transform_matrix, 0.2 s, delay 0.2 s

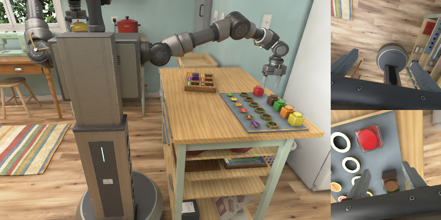R 163 -889 938, 0 0 -100, 3 -100 0, 66. L 536 236 1181, 0 0 -100, 0 -100 0, 110. Base. Camera -893 -234 1390, 87 -5 -49, -6 -100 1
right matrix: 0.999 0.035 0.000 0.163 0.035 -0.999 0.001 -0.889 0.000 -0.001 -1.000 0.938; gripper: 0.066
left matrix: 1.000 0.000 -0.001 0.536 0.000 -1.000 0.000 0.236 -0.001 0.000 -1.000 1.181; gripper: 0.110
base: 0.000 0.000 0.000

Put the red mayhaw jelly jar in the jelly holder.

right matrix: 0.999 0.049 0.000 0.189 0.049 -0.999 0.002 -0.879 0.000 -0.002 -1.000 0.946
left matrix: 1.000 0.000 0.000 0.536 0.000 -1.000 0.000 0.236 0.000 0.000 -1.000 1.181
